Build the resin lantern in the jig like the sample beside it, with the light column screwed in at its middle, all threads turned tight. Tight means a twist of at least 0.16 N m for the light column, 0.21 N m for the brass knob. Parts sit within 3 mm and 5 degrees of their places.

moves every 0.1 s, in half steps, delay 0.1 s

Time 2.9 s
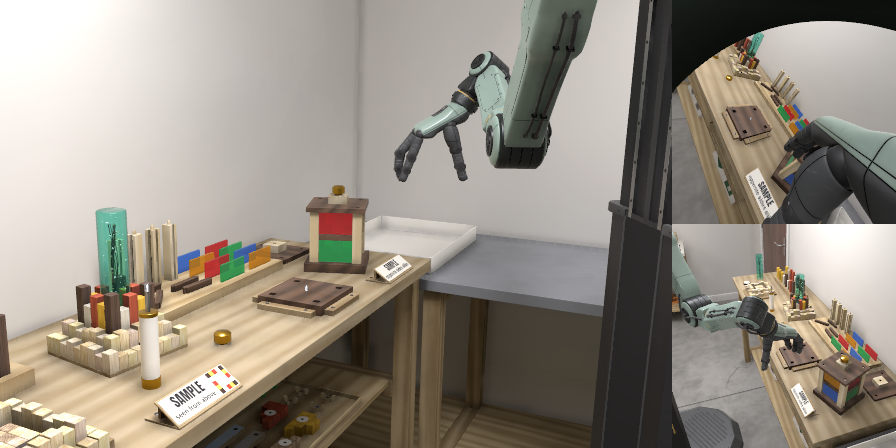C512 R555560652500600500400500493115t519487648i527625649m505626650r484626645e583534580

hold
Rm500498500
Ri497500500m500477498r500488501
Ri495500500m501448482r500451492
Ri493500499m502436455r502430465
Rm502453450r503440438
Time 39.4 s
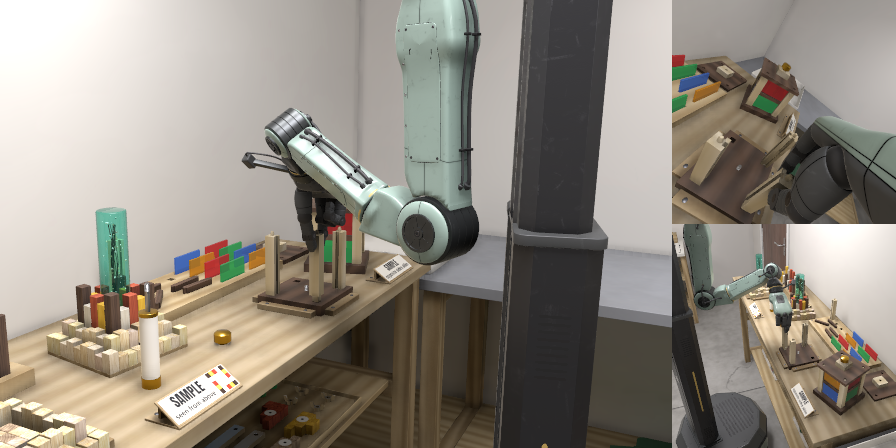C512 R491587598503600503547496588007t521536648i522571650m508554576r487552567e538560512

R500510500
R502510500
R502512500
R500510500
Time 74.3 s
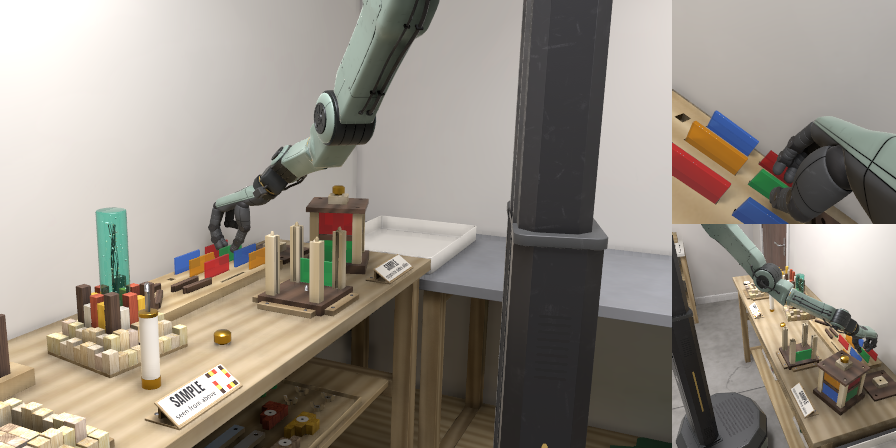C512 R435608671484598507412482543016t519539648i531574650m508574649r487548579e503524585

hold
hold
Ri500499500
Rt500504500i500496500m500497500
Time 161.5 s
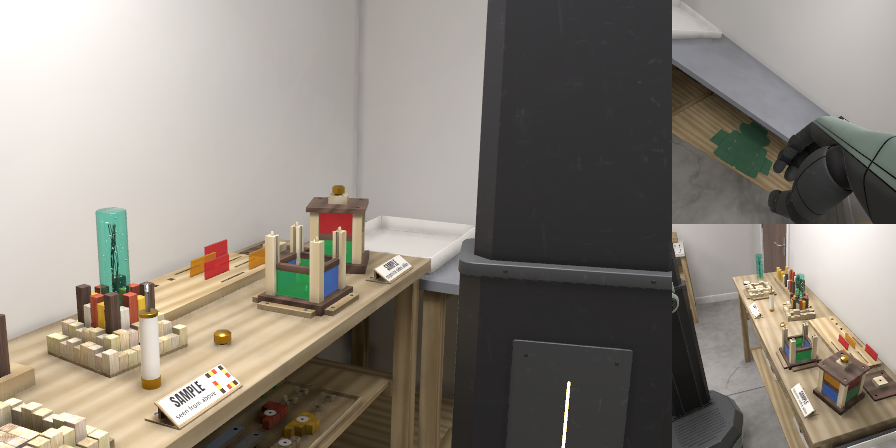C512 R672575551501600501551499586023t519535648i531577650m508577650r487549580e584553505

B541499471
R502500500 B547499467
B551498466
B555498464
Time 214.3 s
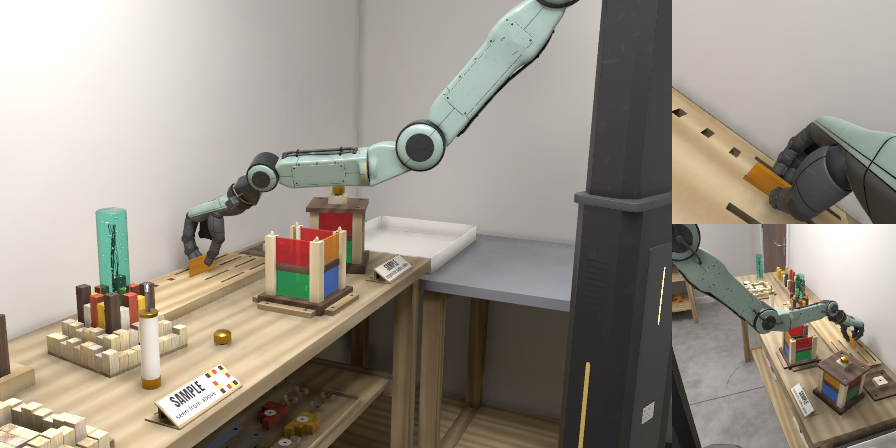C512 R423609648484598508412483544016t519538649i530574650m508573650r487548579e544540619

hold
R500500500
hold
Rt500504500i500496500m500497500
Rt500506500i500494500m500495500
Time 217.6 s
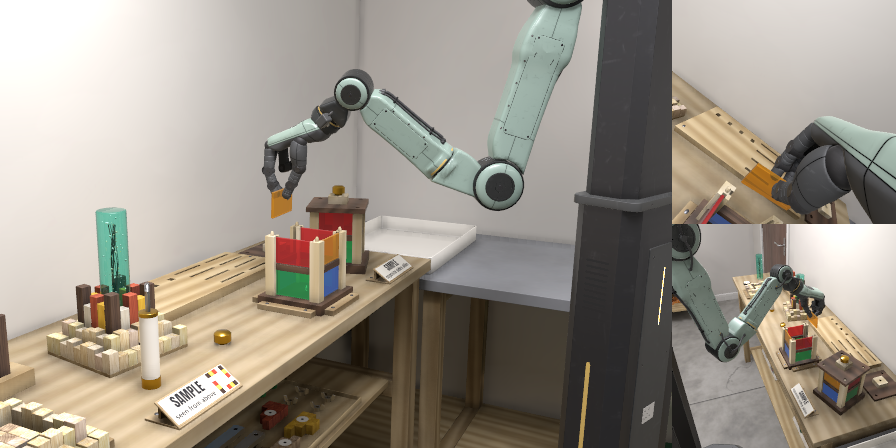C512 R473567621488599506410487542001t519546649i531565650m508566649r487552568e582559609

R502530500
R500518500
hold
hold
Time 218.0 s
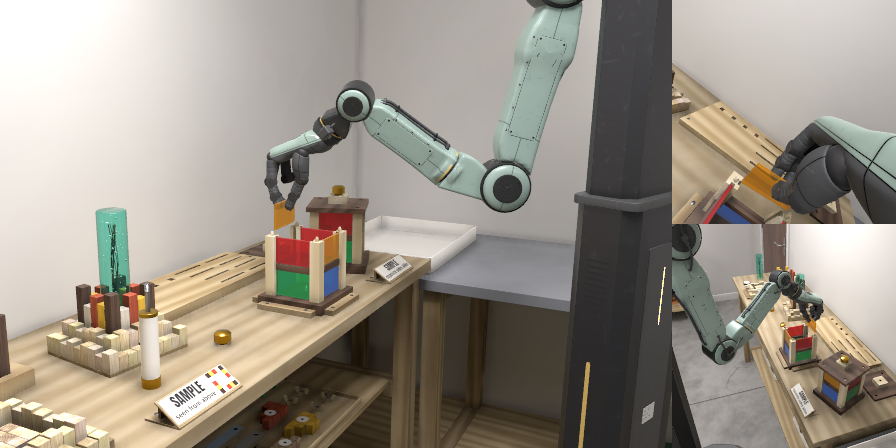C512 R473571621489599506410487542001t519546649i531565650m508566649r487552568e584559609

hold
R500502500
R500502500500502498500
R500502500500504498500
R500502500500504498500
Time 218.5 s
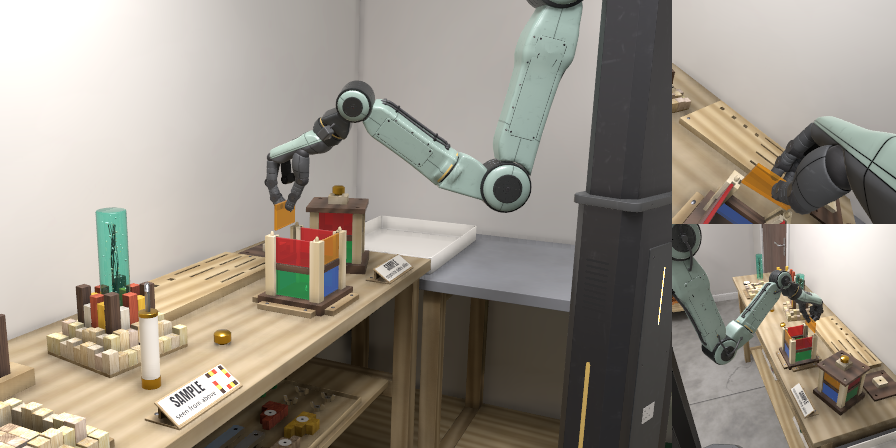C512 R473571621490599506410488543001t519546649i531565650m508566649r487552568e584559608

R500502500498504498500
R500502500498504498500
R500504500500504498500
R500504500500504500500
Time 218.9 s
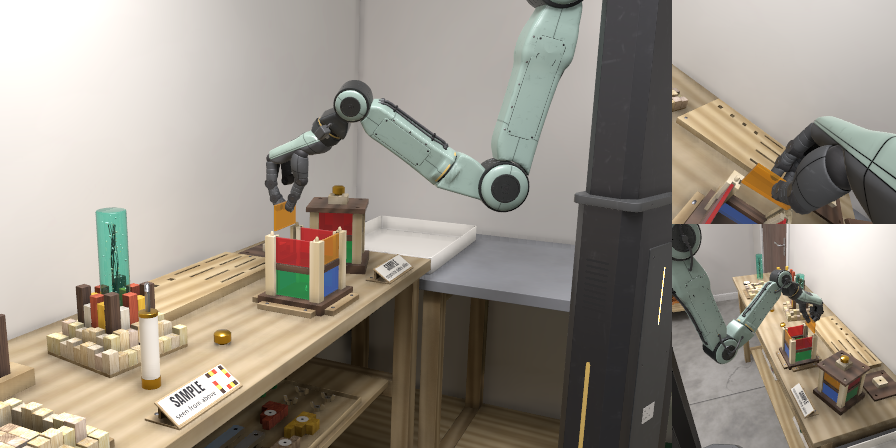C512 R473572621491599505412490546001t519546649i531565650m508566649r487552568e583559608

R500506500500504500500
R500510500
R500510500
R500510500
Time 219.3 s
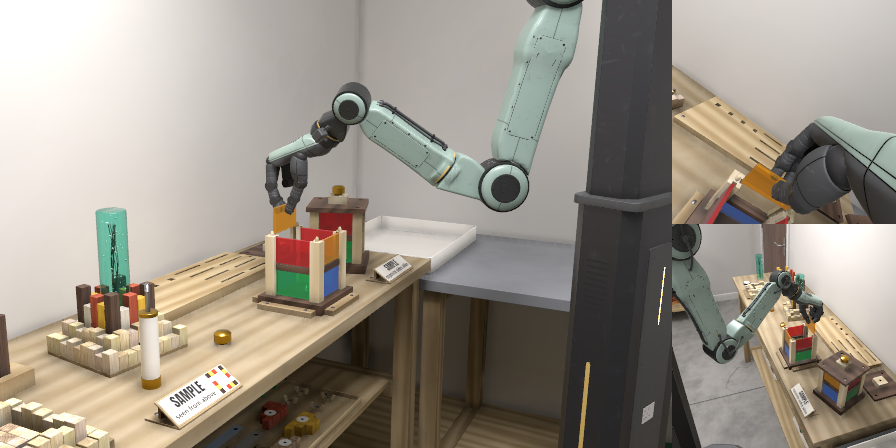C512 R473574621491599505413490548001t519546649i531565650m508566649r487552568e583559608

R500506500
R500502500
hold
hold
R500518500
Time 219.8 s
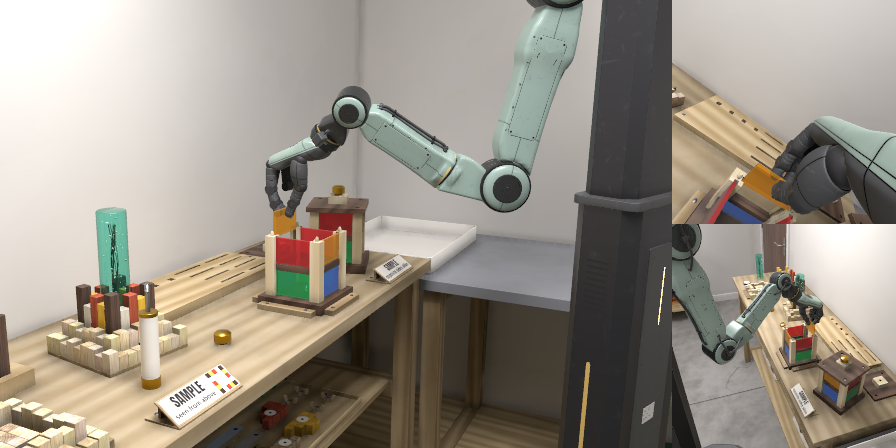C512 R473575621491599505413490548001t519546649i531565650m508566649r487552568e584559608

R500538500
R502548500
R502546500
R500536500
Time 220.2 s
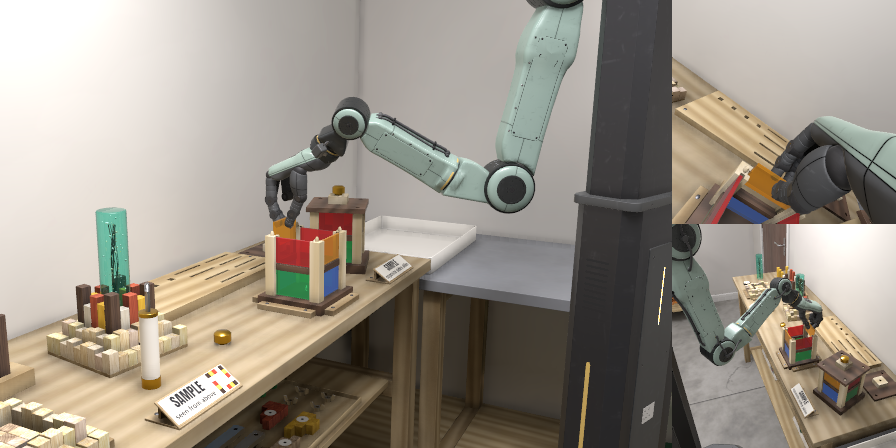C512 R473583621492600505413490548001t519546649i531565650m508566649r487552568e588560608

R500524500
hold
R502504502
hold
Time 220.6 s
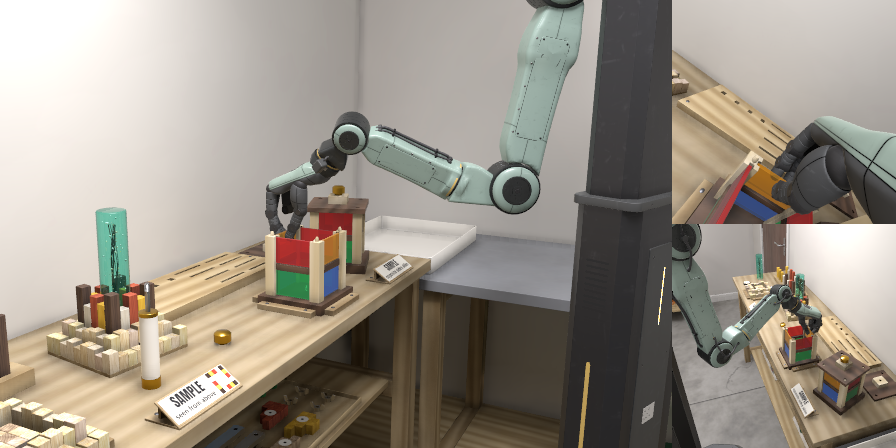C512 R473588621491599505413490548001t519546649i531565650m508566649r487552568e589560608

R500500500
hold
Rt503515495i498492497m500494497
Rt501505498i499497499m500498499
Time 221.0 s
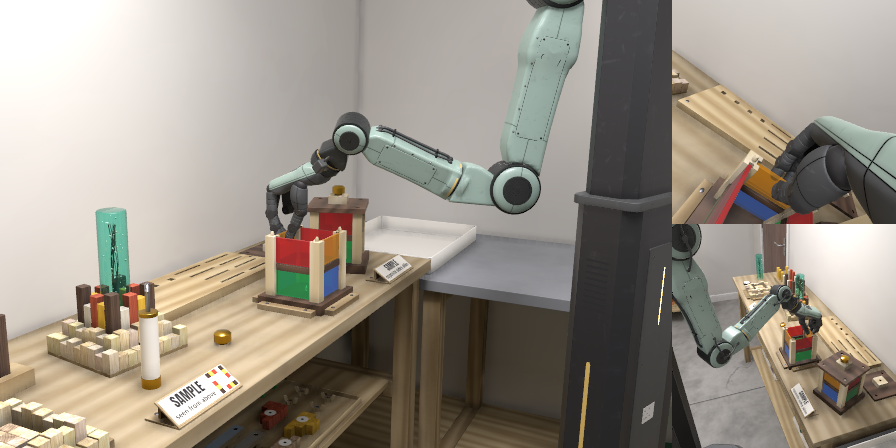C512 R473588621491599505413490548001t519546649i531565650m508566649r487552568e589560608

Rt500499500i500501500m500501500
hold
Ri500501500m500501500
Rt500499500i500501500m500501500
Rt500497500i500503500m500503500
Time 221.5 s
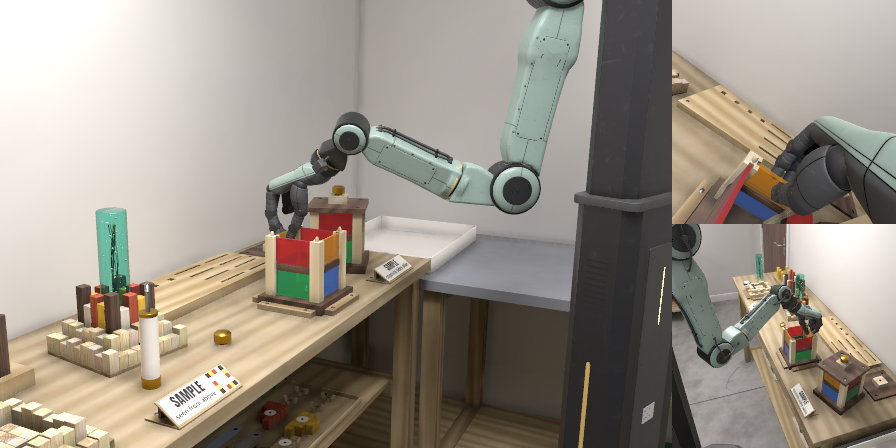C512 R473588621491599505413490548005t519544649i531567650m508568650r487552568e589560608

Rt500494500i500509500m500507500r500498503
Rt501495500i500507500m500506500r500497507
Rt501497500m500503500r500497508
Rt501500500r500499507
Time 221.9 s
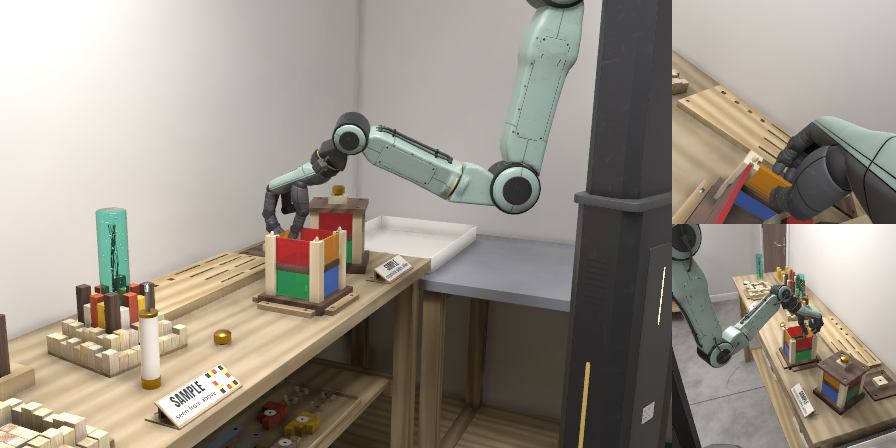C512 R473588621491599505413490548017t519538649i531574650m508574650r487549574e589560608

Rr500499505
hold
Rr500500502
hold
hold
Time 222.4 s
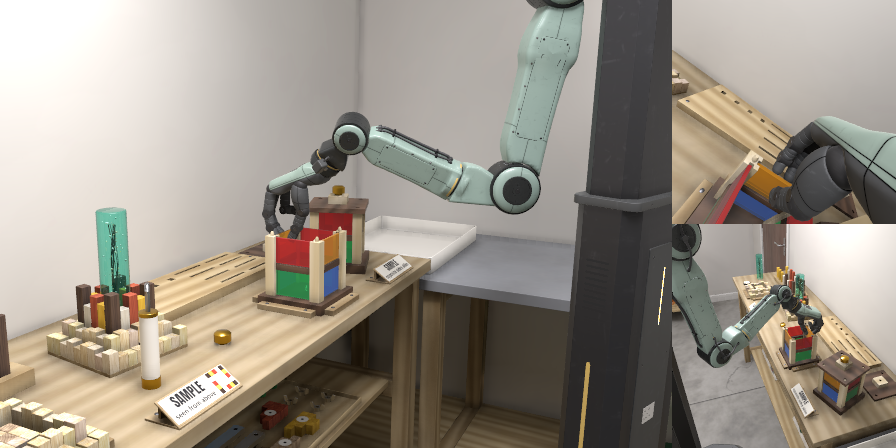C512 R473588621491599505413490548016t520539649i531574650m508574650r487548579e589560608

R500482500
R500464500
R500454498
R499448494500498500500
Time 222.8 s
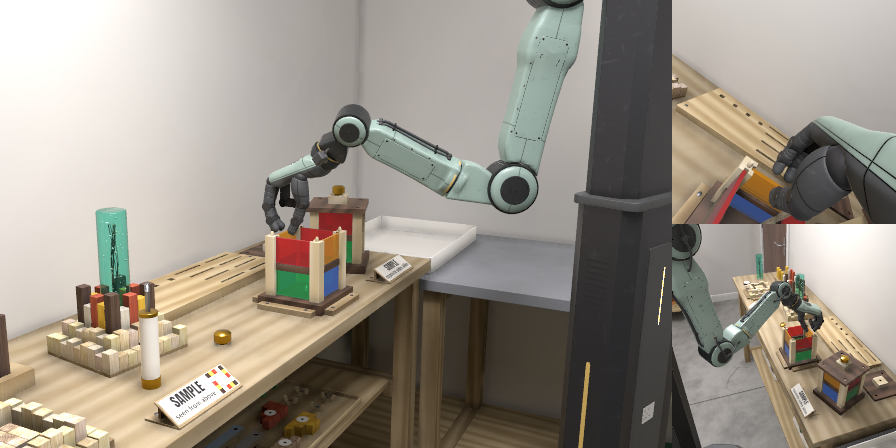C512 R473581620491599505413490548016t520539649i531574650m508574650r487549579e587559608

R491442477500492500500
R482444457500488500500
R472458432500486500500i500499500
R466478413500484500500
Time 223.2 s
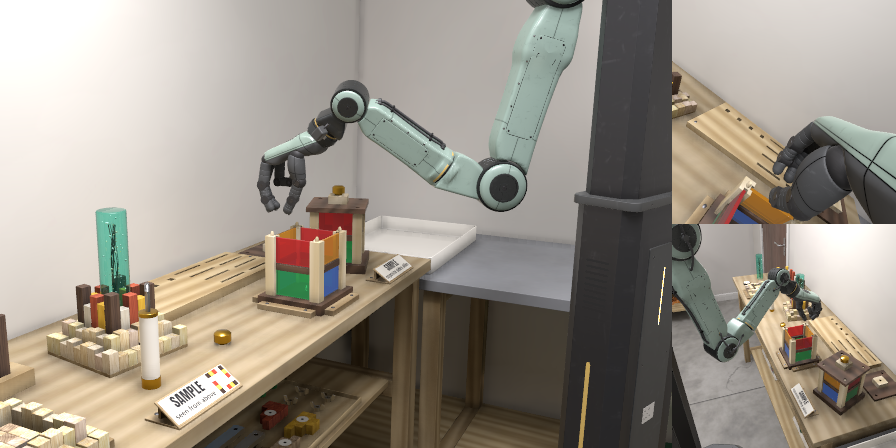C512 R469570611490599504409489540016t520539649i531574650m508574650r487549579e579558606

R462492404500482500500
R461500402500482500500
R461502402498480500500
R461504402498478502500
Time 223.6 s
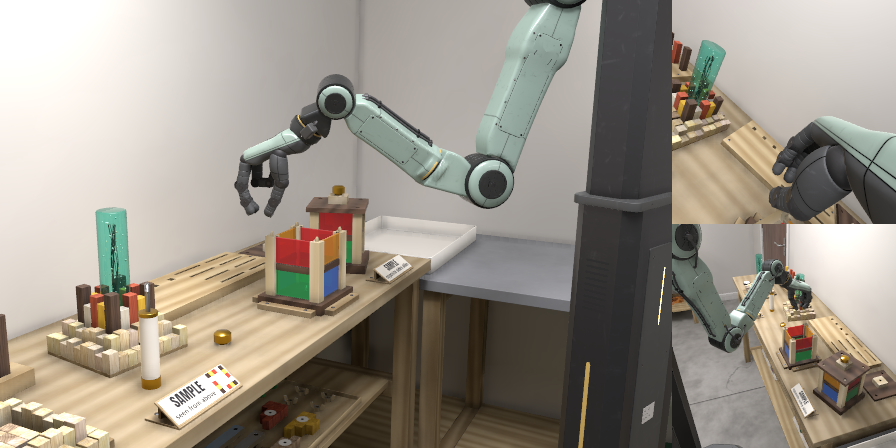C512 R461569589490599504404489527016t520539649i531573650m508574650r487549579e571555601

R461504402498478502500
R461504402498478502500
R462504404498478502500
R464504404498478502500
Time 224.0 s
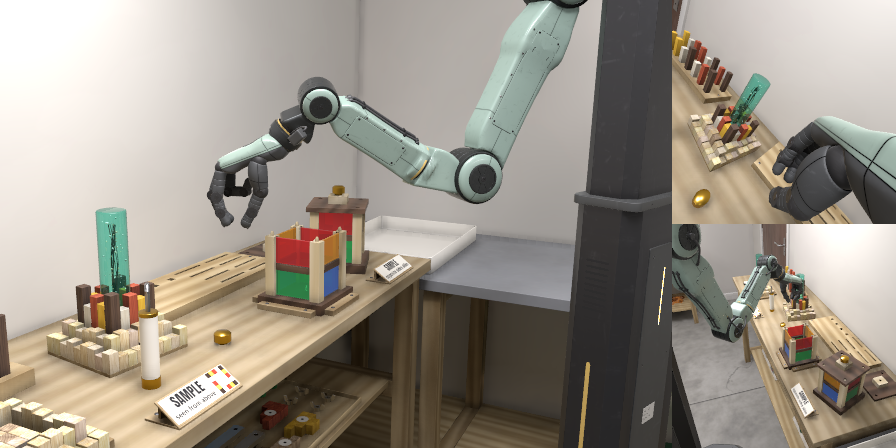C512 R452570567489599502401488511016t520539649i531573650m508574650r487549579e563551594

R461502402498478502500
R461502402498478502500
R462502404498478502500
R462504404498480502500
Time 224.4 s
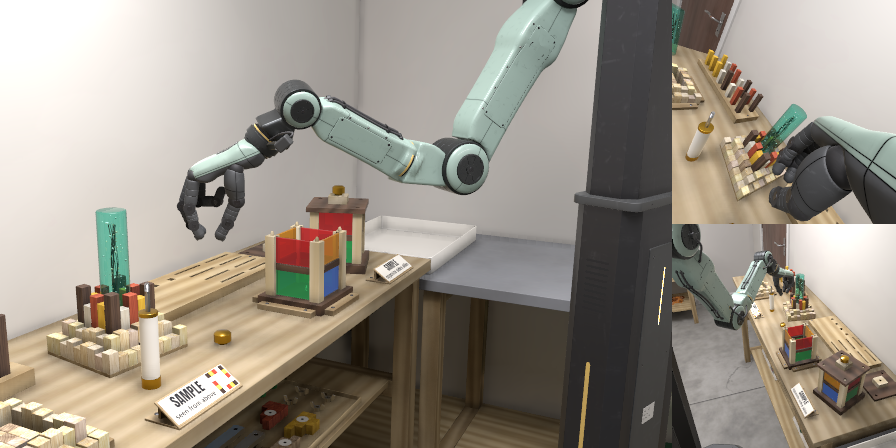C512 R444571545488599500401488494016t520539649i531573650m508574650r487549579e555545585

R460504405498480502500
R461504402498480502500
R462508404498480502500
R463516408497482503500
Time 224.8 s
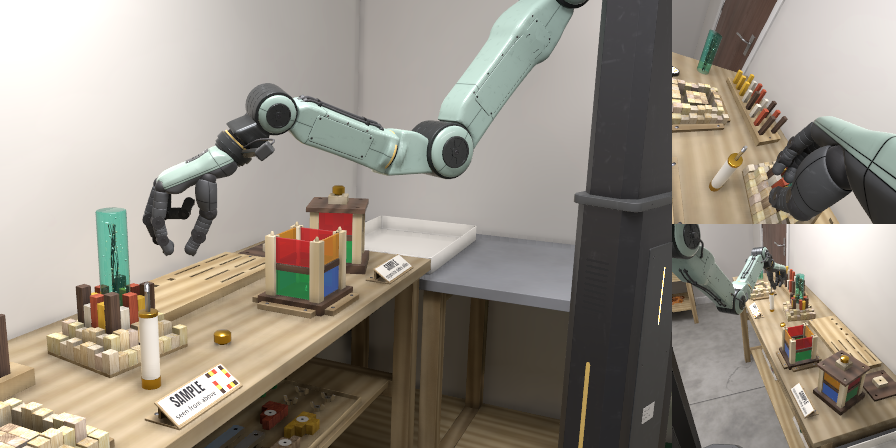C512 R435572523487599499403487479016t520539649i531573650m508574650r487549579e545535575

R468532423496484501500
R476548442498486500500
R484554467498490502500
R493550487498494502500
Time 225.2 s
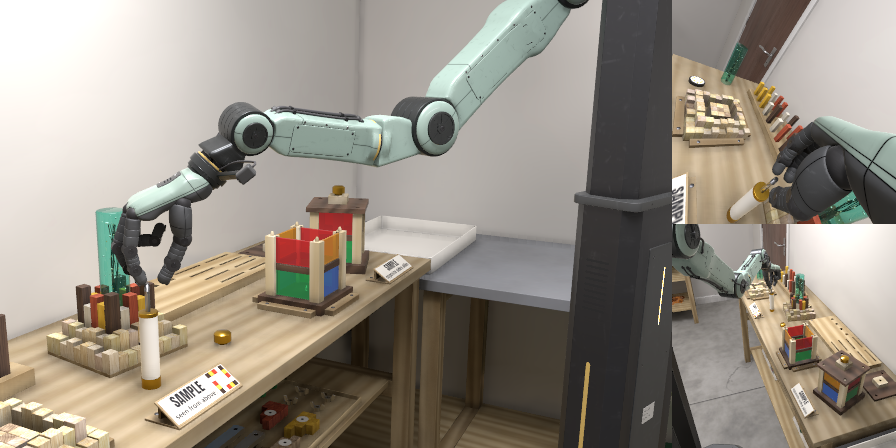C512 R430581509488599497406487469016t520539649i531573650m508574650r487549579e538525569

R498532500
hold
R500502502
hold
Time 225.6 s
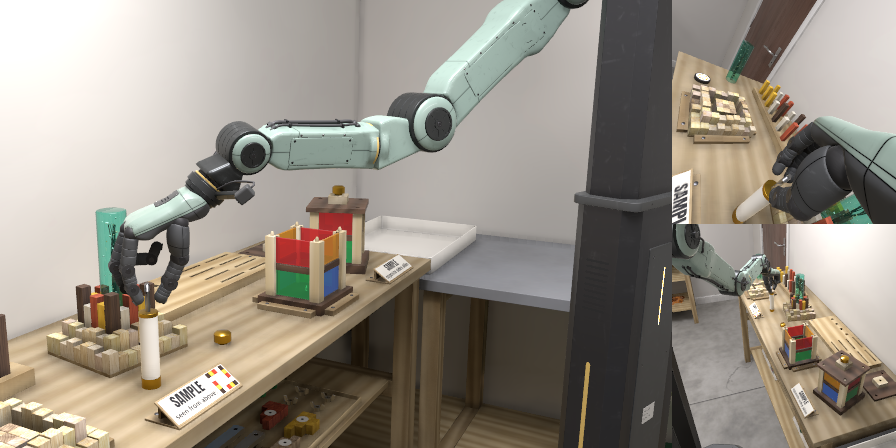C512 R430585508487599496406487468016t520539649i531573650m508574650r487549579e537525569

Rt500499500i500501500
Rt500496500i500505500m500504501
Rt500492500i500508500m500507501
Rt500490500i500510500m500510500
Rt500490500i500509500m500509500
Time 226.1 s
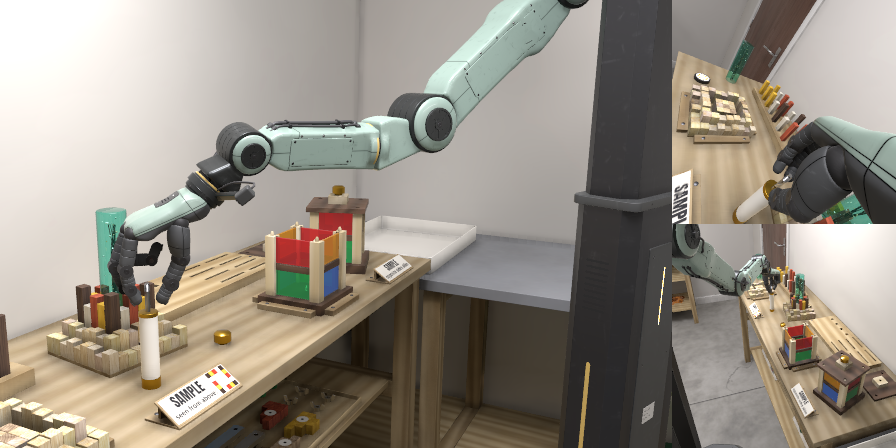C512 R430585508487599496406487468026t520533649i531579650m508579650r487549579e538525569

hold
Rm500503500
hold
hold
